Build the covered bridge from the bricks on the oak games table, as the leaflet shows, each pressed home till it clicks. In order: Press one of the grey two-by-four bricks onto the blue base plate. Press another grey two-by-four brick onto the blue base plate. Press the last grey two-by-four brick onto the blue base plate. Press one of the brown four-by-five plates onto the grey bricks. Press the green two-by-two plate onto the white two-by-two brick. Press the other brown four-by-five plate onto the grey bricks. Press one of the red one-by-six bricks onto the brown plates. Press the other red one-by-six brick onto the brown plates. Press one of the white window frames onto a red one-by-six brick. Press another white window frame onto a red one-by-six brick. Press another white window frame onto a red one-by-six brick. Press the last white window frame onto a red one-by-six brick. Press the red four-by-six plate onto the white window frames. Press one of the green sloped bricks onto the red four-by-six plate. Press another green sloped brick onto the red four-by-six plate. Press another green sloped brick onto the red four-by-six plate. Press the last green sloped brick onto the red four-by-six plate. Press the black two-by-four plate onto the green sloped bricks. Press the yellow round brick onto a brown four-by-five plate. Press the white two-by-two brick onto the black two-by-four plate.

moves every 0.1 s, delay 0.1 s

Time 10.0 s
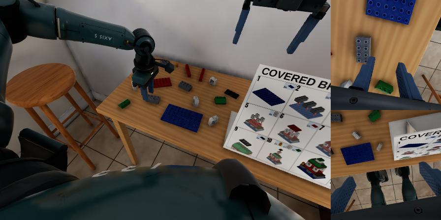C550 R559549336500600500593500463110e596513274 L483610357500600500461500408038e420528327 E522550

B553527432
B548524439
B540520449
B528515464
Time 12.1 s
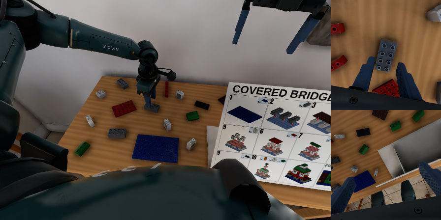C550 R559549336500600500593500463110e596513274 L485620358500600500465500406038e424533329 E522550

L501515501
L500517500
L500513500500500500462
L500507500
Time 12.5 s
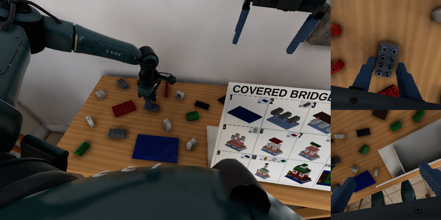C550 R559549336500600500593500463110e596513274 L485625358500600500465500406038e425535329 E522550

hold
L500500500
L500498498500501500500
L498489492500509500500
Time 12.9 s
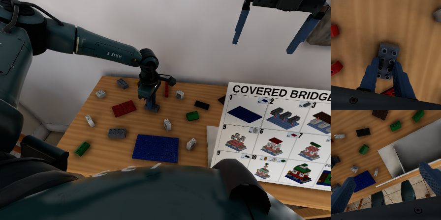C550 R559549336500600500593500463110e596513274 L485626358500600500465500406025e426536329 E522550

L496480482500519499500
L494481467500530499500e482487492
L491488453500538500500e479488490
L490494447499541501500e477500490
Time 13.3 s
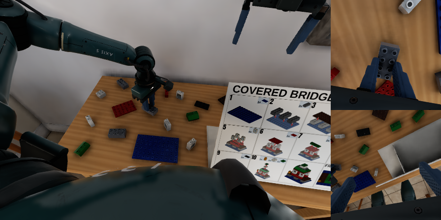C550 R559549336500600500593500463110e596513274 L483620348500600501436501423024e420532327 E522550

L489497446499542501500e478507490
L489498446499542500500e483503491
L490499447500541500500e487500493
L491501452500537500500e489507494
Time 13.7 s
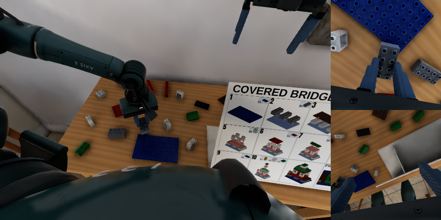C550 R559549336500600500593500463110e596513274 L479618325500600501404500473024e411532323 E522550

L492505461499531501500e492513497
L495508478499518501500
L499509491500507500500
L500507498
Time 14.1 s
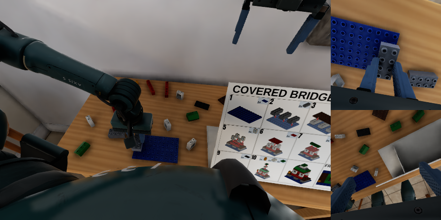C550 R558549336500600500593500463110e596513274 L477621312499600501400499510024e408536321 E522550

hold
hold
hold
L500503501
L500506501
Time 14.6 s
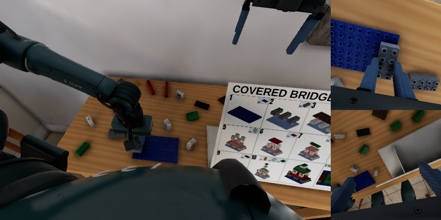C550 R559550336500600500593500463110e596513274 L476622312500600501400500510024e409537322 E522550

L500507500500500501500
L500507500
L500510500
L500514500
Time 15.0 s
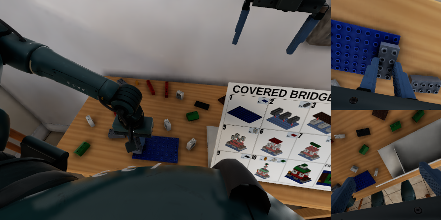C550 R559550336500600500593500463110e596513274 L476624312499600501401499510024e410538322 E522550

L500515500
L500511500
L500506500
L500501500
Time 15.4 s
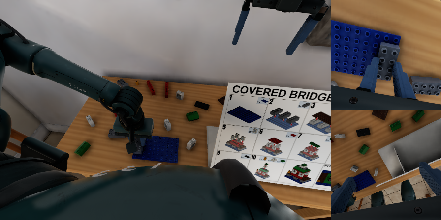C550 R559550336500600500593500463110e596513274 L477626312499600502401498510025e410539323 E522550

L500500500
hold
hold
hold
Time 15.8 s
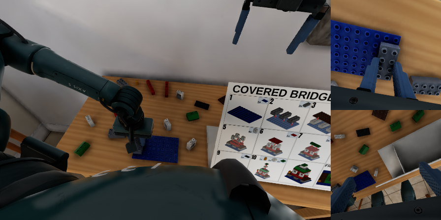C550 R559549336500600500593500463110e596513274 L476625312499600501400498510024e410539323 E522550

L500500500500500500510
L500500500500500500507
hold
hold
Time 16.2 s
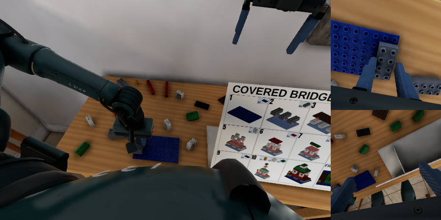C550 R559549336500600500593500463110e596513274 L476625312499600501400498510031e410539323 E522550

L500499500
L500490500
L499481503500499499506
L494478517500495499500
L488480534500490500500
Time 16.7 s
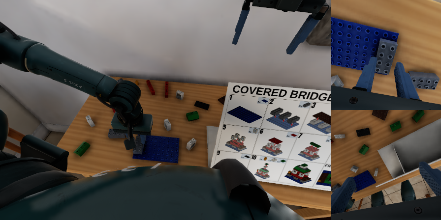C550 R558550336500600500593500463110e596513274 L476620313499600501400499509036e408537321 E522550

L483487549500486500500
L480495557500484500500e488497490
L478498561500483500500e493497494
L478499562500483500500e499498499
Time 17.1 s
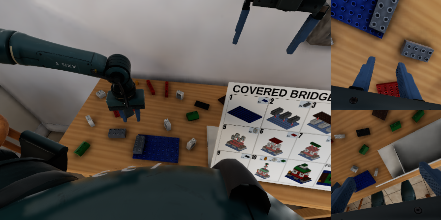C550 R559549336500600500593500463110e596512274 L469615334500600501401500488037e401534316 E522550

L478499561500483500500
L478500562500483500500
L478500561500484500500
L478500562501484500500
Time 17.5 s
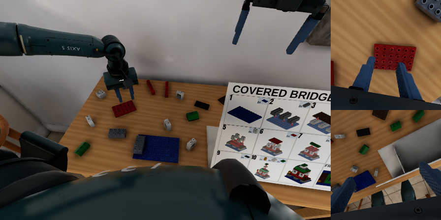C550 R558550336500600500593500463110e596513274 L459615360500600500407500464037e402534317 E522550

L478499561501484500500
L478500561500483501500
L480503557500484501500
L483507551501486500500
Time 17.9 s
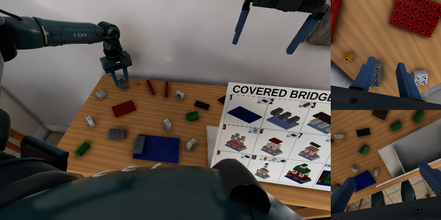C550 R559549336500600500593500463110e596513274 L450615385500600499418499443037e411537323 E522550

L488511536501490500500
L494515517501495501500
L498512506501498501500
hold
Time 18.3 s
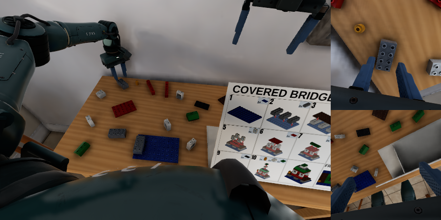C550 R559550336500600500593500463110e596513274 L445619397500600499426500433037e423543329 E522550

hold
L500501500500500500500
hold
hold
L500507499
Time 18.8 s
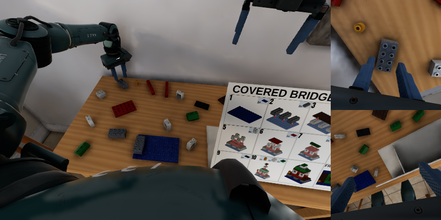C550 R559550336500600500593500463110e596513274 L445620397500600500426500433037e424544329 E522550

L500515499501499500500
L500516499
L500512500501500500463
L500506500500500500500
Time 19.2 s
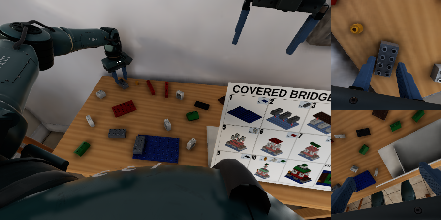C550 R559550336500600500593500463110e596513274 L445625397500600501427500432037e424546329 E522550

hold
hold
hold
hold
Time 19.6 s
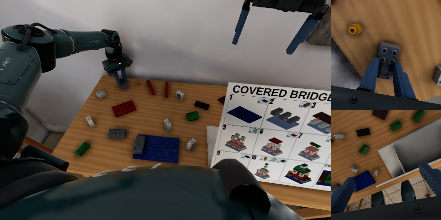C550 R559550336500600500593500463110e596513274 L445626397500600501427500432025e424547329 E522550

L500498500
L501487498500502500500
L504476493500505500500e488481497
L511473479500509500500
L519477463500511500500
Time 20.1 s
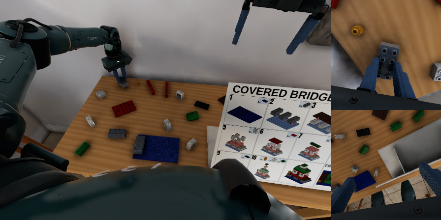C550 R559550336500600500593500463110e596513274 L446621396500600501424501435024e422543328 E522550

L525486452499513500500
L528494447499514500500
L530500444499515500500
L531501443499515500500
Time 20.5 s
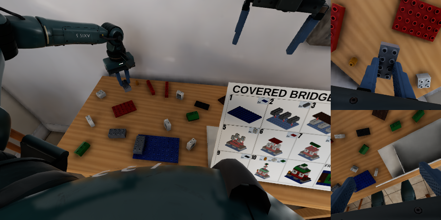C550 R559550336500600500593500463110e596513274 L455615378500600501414500449014e410536323 E522550

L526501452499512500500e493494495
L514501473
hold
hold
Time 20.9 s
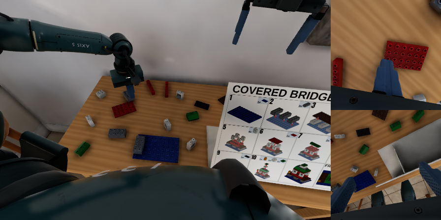C550 R559549336500600500593500463110e596513274 L465615360500600501407500464000e407534320 E522550

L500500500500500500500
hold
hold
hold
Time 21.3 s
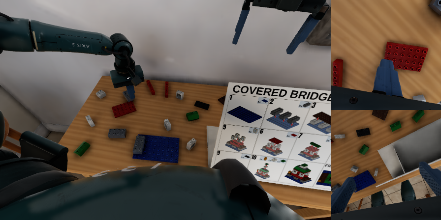C550 R559549336500600500593500463110e596513274 L466615360500600501407500464000e407534320 E522550

hold
L489502519495494498537
L480504536491489495500
L478507539490488494500
L483508530492490496500
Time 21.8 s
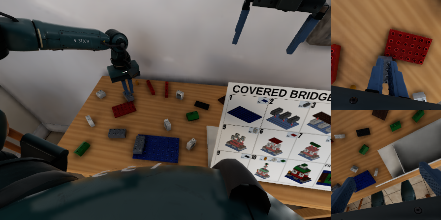C550 R559549336500600500593500463110e596513274 L460616369505600493411501455015e408535321 E522550

L490506517495494498500
hold
L500500501
hold
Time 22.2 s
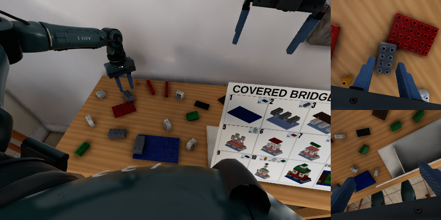C550 R559549336500600500593500463110e596513274 L457618375508599487414500449037e412539324 E522550

hold
hold
L499509500503498502500
L498518501505496504500
L498520500503496503500
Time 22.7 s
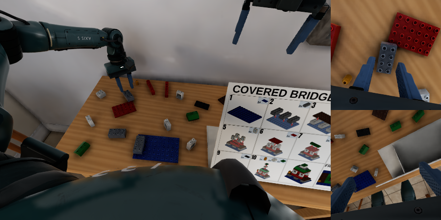C550 R559549336500600500593500463110e596513274 L457619375507599489415500448037e412539324 E522550

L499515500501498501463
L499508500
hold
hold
